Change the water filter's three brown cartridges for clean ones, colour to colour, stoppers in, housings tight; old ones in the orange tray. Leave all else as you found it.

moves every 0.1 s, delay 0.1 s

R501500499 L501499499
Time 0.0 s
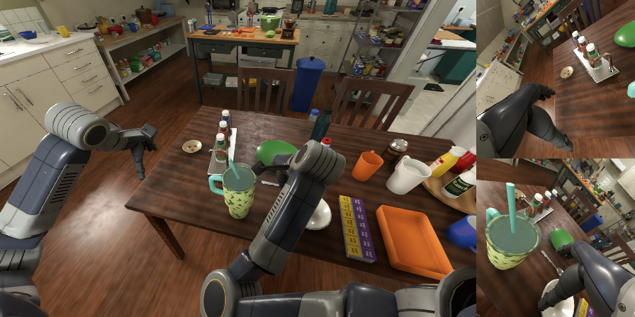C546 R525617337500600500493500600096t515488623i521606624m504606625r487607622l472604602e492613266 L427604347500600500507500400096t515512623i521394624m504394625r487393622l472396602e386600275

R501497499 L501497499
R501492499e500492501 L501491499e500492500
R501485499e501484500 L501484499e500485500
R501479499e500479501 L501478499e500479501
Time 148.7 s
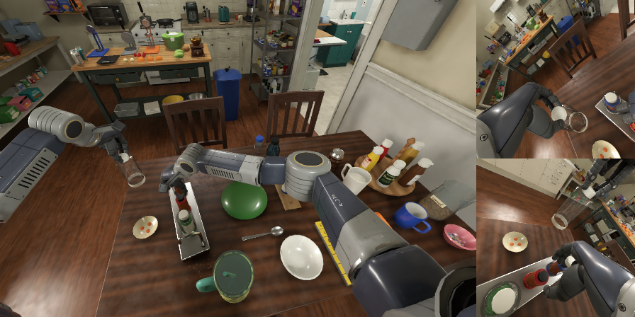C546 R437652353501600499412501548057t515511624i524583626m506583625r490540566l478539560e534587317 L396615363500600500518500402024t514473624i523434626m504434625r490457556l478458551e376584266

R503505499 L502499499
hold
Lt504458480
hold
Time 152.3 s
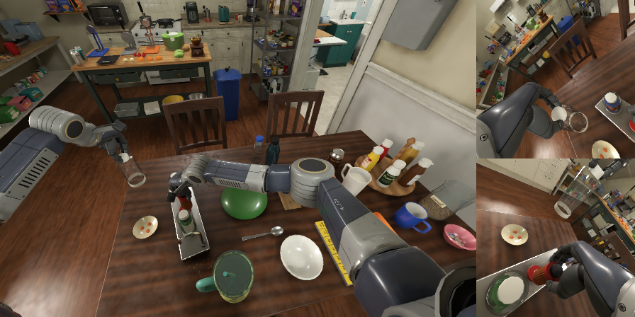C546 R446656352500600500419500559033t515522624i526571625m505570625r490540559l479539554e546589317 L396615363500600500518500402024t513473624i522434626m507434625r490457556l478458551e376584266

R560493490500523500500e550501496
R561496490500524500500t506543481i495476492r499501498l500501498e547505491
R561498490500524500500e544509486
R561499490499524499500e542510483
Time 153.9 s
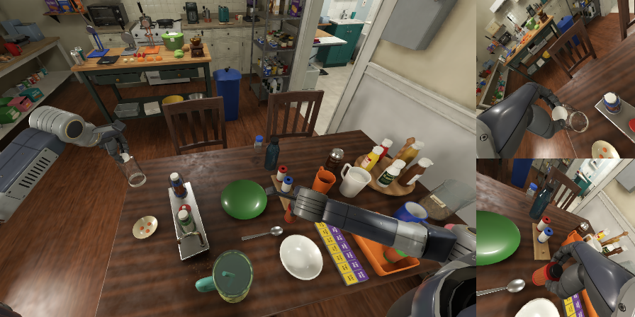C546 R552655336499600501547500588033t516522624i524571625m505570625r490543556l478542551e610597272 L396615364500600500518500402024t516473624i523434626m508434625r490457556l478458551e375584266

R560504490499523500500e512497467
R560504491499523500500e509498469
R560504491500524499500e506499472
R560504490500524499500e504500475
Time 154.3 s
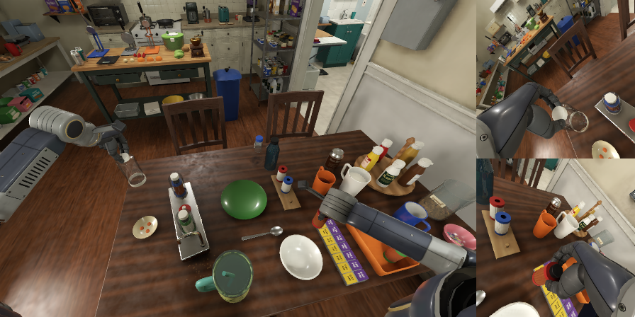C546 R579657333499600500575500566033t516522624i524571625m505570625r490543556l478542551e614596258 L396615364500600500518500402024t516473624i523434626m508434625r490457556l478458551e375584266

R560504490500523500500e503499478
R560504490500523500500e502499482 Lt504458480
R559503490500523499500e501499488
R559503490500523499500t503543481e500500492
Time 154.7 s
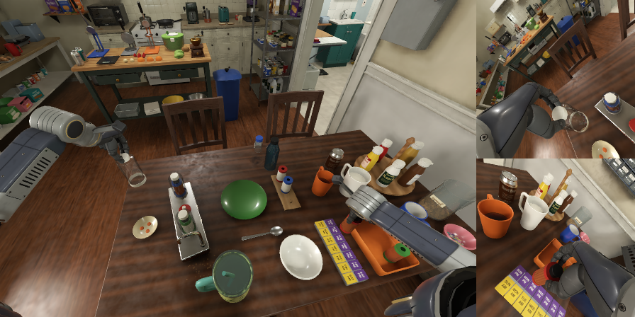C546 R606659329499600500594501535033t516522624i524571625m505570625r490543556l478542551e615595249 L396615364500600500518500402024t516473624i523434626m508434625r490457556l478458551e375584266

R559503491500523499500e500501496
R556504491500522500500e500500501
R546503492500518500500e500500504
R534501494500513499500e500500505
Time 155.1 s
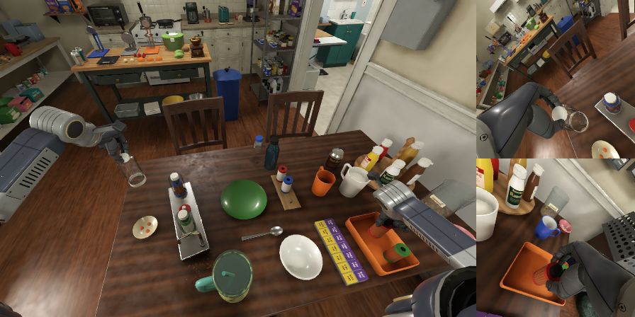C546 R631661325499600500600501501033t514522624i524571625m505570625r490543556l478542551e615595248 L396615364500600500518500402024t516473624i523434626m508434625r490457556l478458551e375585266

R517500496500507499500t504542482m501480492e500500504
hold
hold
hold
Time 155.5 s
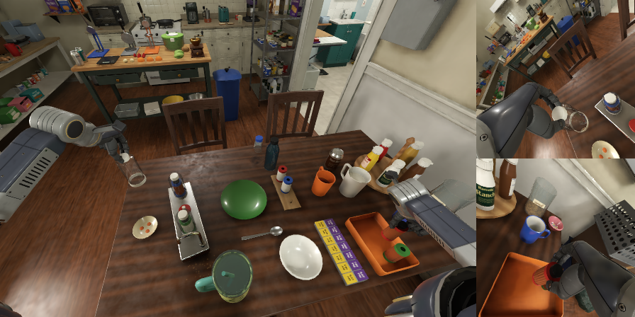C546 R638661324500600500600500492034t513522624i524571625m507571625r490543556l478542551e615595249 L396615364500600500518500402024t516473624i523434626m508434625r490457556l478458551e375584266

Rt506540483i496477492m499480492
hold
Rt507539484i497478493m498481493
R500499499t507542483i497477493m498480492
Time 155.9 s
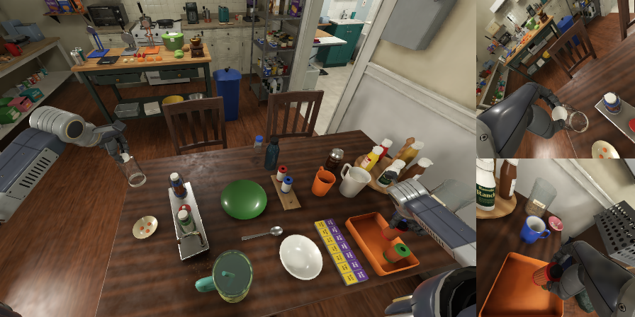C546 R637661324500600500600500492034t513522624i524571625m507571625r490543556l478542551e615595249 L396615364500600500518500402024t516473624i523434626m508434625r490457556l478458551e375584266

Rt507543482i497476493m499479492
hold
hold
hold
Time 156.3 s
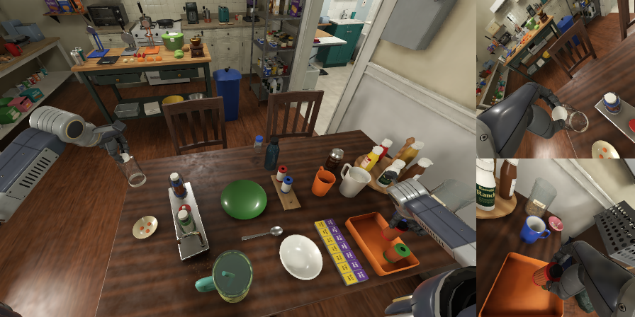C546 R638661324500600500600500492034t514522624i524571626m508571625r490543556l478542551e615595249 L396615364500600500518500402024t516473624i523434626m508434625r490457556l478458551e375584266

R499499499 Li497523491m497523488
R499499500t507541483i497477492m498480492
R499500500
Li498524491m506515493
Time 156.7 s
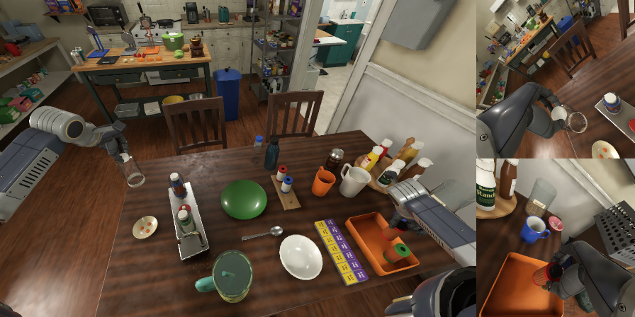C546 R637661325500600500600500492034t514522624i524571626m507570625r490543556l478542551e615595249 L396615364500600500518500402022t515473624i523434626m499439623r490457556l478458551e375584266

hold
hold
R500513499 Lt504459480i494522491m501519490
R500527499
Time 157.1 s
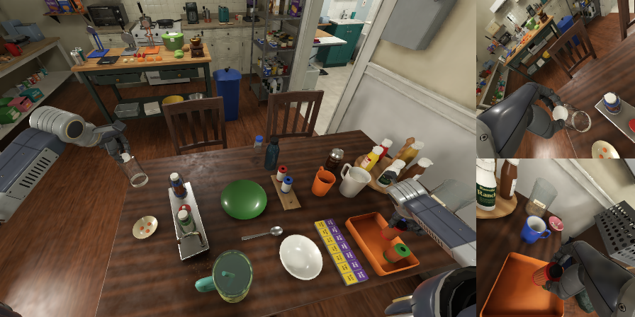C546 R637662325500600500600500492034t515522624i524571626m506570625r490543556l478542551e615597249 L396615364500600500518500402022t514472624i528435626m506435625r490457556l478458551e375584266

R500528500e494511505
R500522500e496507505
R500518499e497506504
R500514499
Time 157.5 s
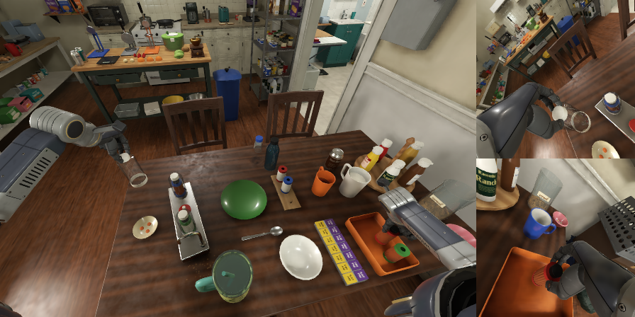C546 R637674325500600500600500492034t515522624i524571626m506570625r490543556l478542551e613601251 L396615364500600500518500402022t514472624i526434626m504435625r490457556l478458551e375585266

R499507499 Lt506459481i495523491
hold
hold
R500500499
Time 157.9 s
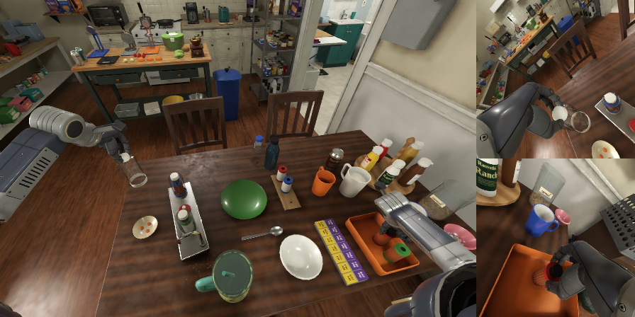C546 R637677325500600500600500492034t515522624i524571626m506570625r490543556l478542551e612602251 L396615364500600500518500402022t513472624i527435626m505435625r490457556l478458551e375584266

Rt504532489i497482495m499485495
Rt501511498i499494499m500495499
R500500499500499500500t500499500i500501500m500501500 Lt507459480i493524490
Rt500498500i500502500m500502500
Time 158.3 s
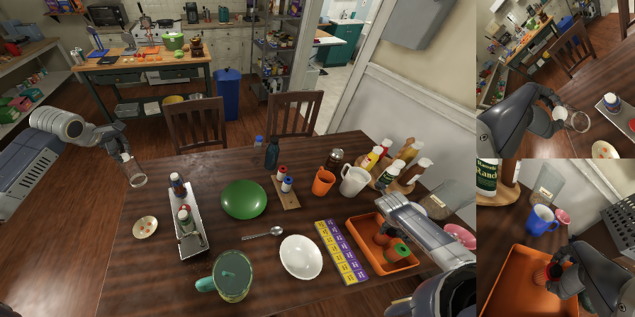C546 R638677325500600500600500493035t515521624i524571626m506571626r490543556l478542551e612602251 L396615364500600500518500402022t513472624i527435626m505435625r490457556l478458551e375584266

R500499499500501500500t500497500i500503500m500503500
R500491499t500497500i500504500m500504500
R499483499t500492500i500508500m500509500r500498504l500499504
R500486498t500495500i500505500m500506500r500499503l500499503
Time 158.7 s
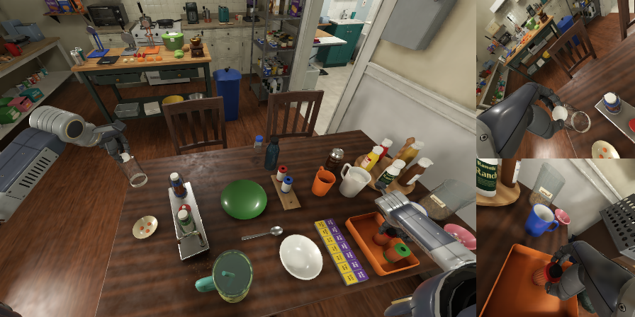C546 R637674325500600500600500492043t515517624i524576626m506575626r490543556l478542551e613600251 L396615364500600500518500402022t514472624i526434626m504435625r490457556l478458551e375584266

Rt500498500r500498507l501498506
Ri499500500r500499504l500499502
Rr500500504l501498503
Rr500500502l501499503
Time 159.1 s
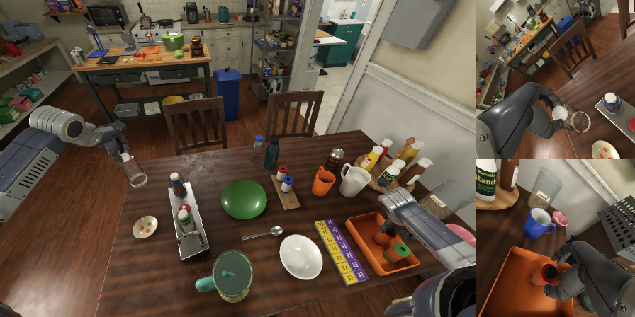C546 R637672325500600500600500492052t515514624i524580626m506580626r490541562l478540556e613600250 L396615364500600500518500402022t514472624i526434626m504435625r490457556l478458551e375584266

Rr500500502
Rr500500502 Lt508459480i494526489
Rr500500502l500501501
Rr500499501
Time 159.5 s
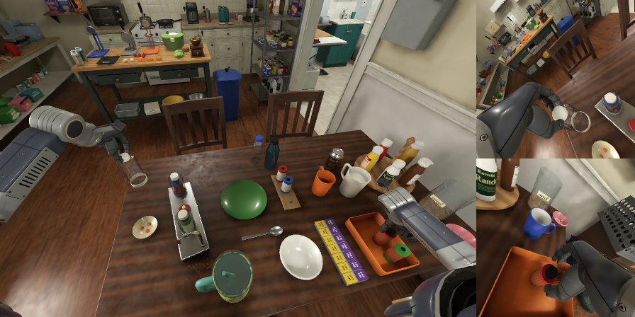C546 R637672325500600500600500492051t515514624i523580626m506580626r490541565l479539559e613600250 L396615364500600500518500402022t515472624i526434626m504436625r490457556l478458551e375584266

Rr500499501l500500501
Rt500504500i500495500m500495500
R500500500501499500500t500512500i500488500m500487500
Rt500512500i500487500m500487500
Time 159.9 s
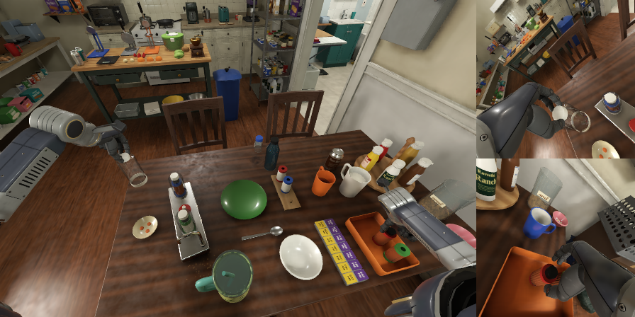C546 R637672325500600500600500492047t515516624i523577626m506577626r490540566l479539560e613600250 L396615364500600500518500402022t515473624i526434626m504436625r490457556l478458551e375584266

Rt500511500i500486500m500487500
Rt500511500i500493500m500494500
Rt500504500i500494499m500494499
Rt501507498i499494498m500495498r500500499l500500499
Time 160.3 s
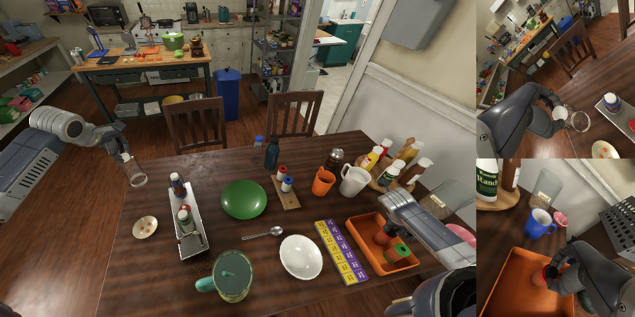C546 R637672325500600500600500493022t515527625i524564626m506564626r490540566l479539560e613600250 L396615364500600500518500402022t515473624i526434626m504436625r490457556l478458551e375584266

R500499499500501500500t503523491i498486495m499487494r500500497l500501498
R500499499500502500500t505537483i497481492m499482491l501500497
R499500499500501500500t505540480i497479491m499481490r500500497l501501497
R499498500500499500500i497478491r500500497 Li494527488
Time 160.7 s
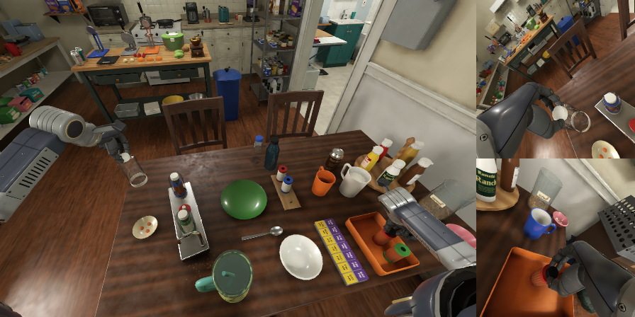C546 R637672325500600500600500491018t515529624i524563625m506562625r490540564l479539557e613600250 L396615364500600500518500402022t515473624i526434626m504436625r490457556l478458551e375584266

R498489501500498500500m500480490r500500497l501500498
R494480504500498500500t505537482m500481490r500500497l500500498e505490503
R482479515500494500500t506533485i493480492m499482491r500500497l500500498e504489512 Li489527488
R470481526500489500500t506527490i493484494m497485493l500500498e502492520 Lt509460481i488526488m500519491
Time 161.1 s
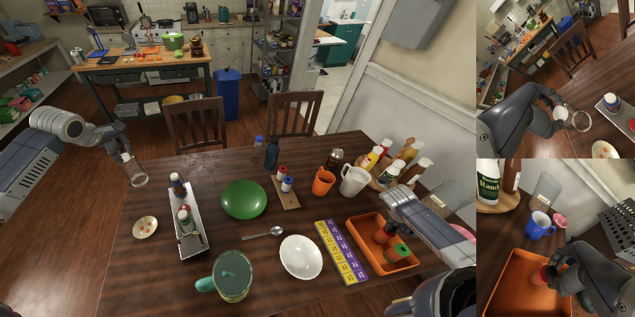C546 R635667327500600500600500495016t513531623i528562625m507563625r490540560l479540555e614597252 L396615364500600500518500402021t513472624i532437625m505436624r490457556l478458551e375584266

R463482533500487500500t506519494i494487496m500489495r500501497l500501498e500494526
R460482536500486500500t504515495i496488496m500491496l500501498e498493531 Li496528488
R458483537500486500500t503515495m500493497l500501498 Lt503458480i498527489
R458486536500486500500r499501499 Li495528488m501517491
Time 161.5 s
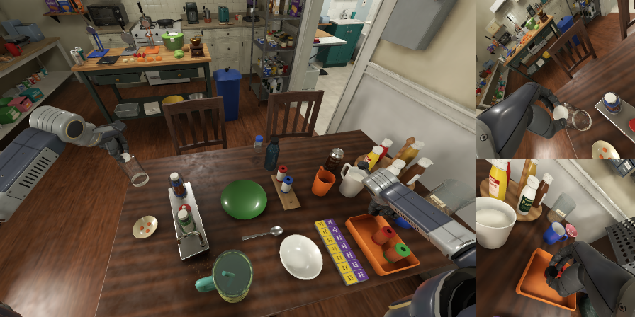C546 R618659342500600500599500515019t516529624i524564626m506561625r490541557l479541552e613594265 L396615364500600500518500402022t519473624i528435626m505438624r490457556l478458551e375584266

R457490537500486500500t502521493i497485495m500491496l500501499 Lt502459481i490528487m500516492
R457494538500486500500t502525491i497483494m500490495r499502499e487496537
R457497538501485501500t502527490i497482493m500488495e484496537 Lt506462483i490526488m499517492
R457498538501486501500t502528490e481496536
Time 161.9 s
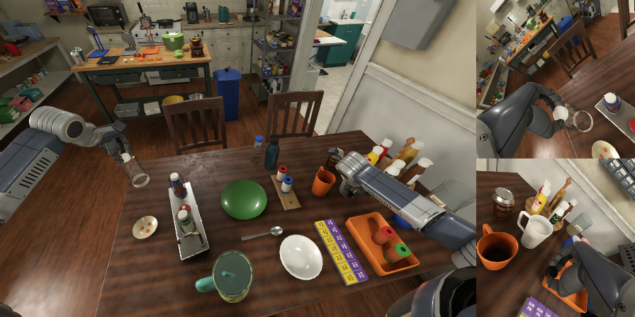C546 R599655359500600500593500536018t516529624i524563626m505561625r490542556l478542551e608593281 L396615364500600500518500402022t514473624i528435625m506436625r490457556l478458551e375584266

R458499537500486500500e478496536 Lt507461482i494527488
R457499538500486500500e475497535 Lt504459481i498527489m501518491
R457499538501486500500t503528489i496482493m500488494e472497534 Lt501458480
R457499538501486500500e470496532 Lt499458480
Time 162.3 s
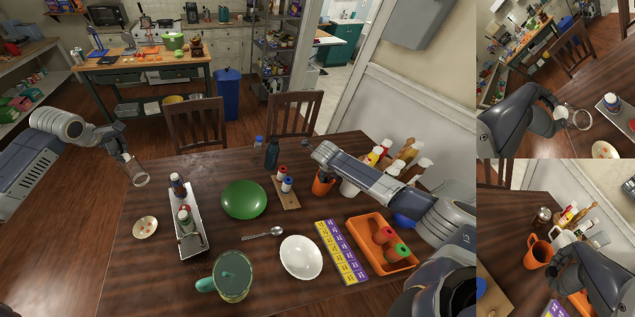C546 R580655376500600499583500556018t516529624i525563626m505561625r490543556l478542551e597591296 L396615363500600500518500402023t520473624i523433626m506437625r490457556l478458551e375584266

R457499537501486500500t503531487i496480492m500486493e467496530 Li496528488m499516491
R458501537501486500500t504534485i496478491m500485493e464496528 Lt499458480
R459505537501486500500e460498526
R461509534500486501500t504533485e458501523 Lm501518490
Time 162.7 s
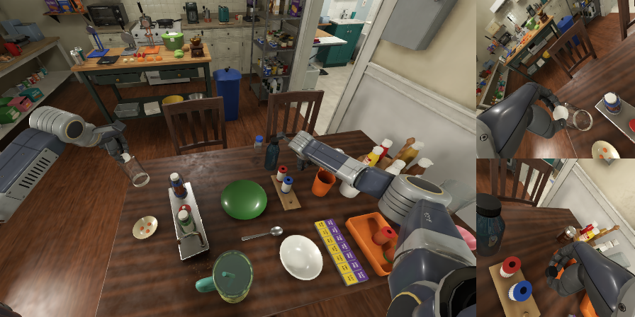C546 R561656393500600500569500572017t515530624i526562626m505561625r490543556l478542551e581590309 L396615363500600500518500402023t518473624i522433626m504437625r490457556l478458551e375585266

R473514523501490500500t504531486i493479491m501486493e466504515
R486517512501495500500t504529488i493480492m501488494
R496512504t504528489i494481492m501488494 Lt500458481i498527489m501518491
Rt504524491i496482493m501490495
